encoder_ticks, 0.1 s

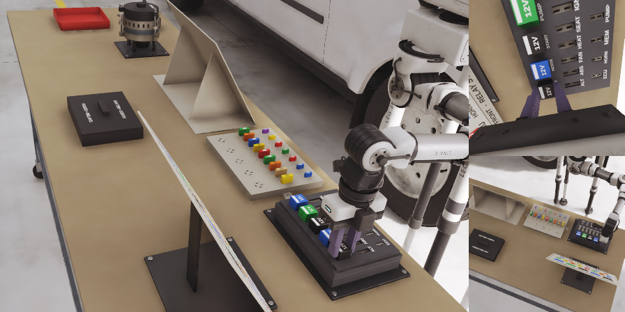R joints -84 98 86 90 82 94 83, 674 341 50, 0 0 -100, -100 0 0, 27. Torso joints 588. Base. Camera 1222 896 687, -40 -75 -52, -90 42 9
1096,3162,3024,3072,2981,3120,2995,27,588,0,0,2048

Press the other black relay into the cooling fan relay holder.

1098,3162,3026,3072,2980,3121,2993,0,588,0,0,2048
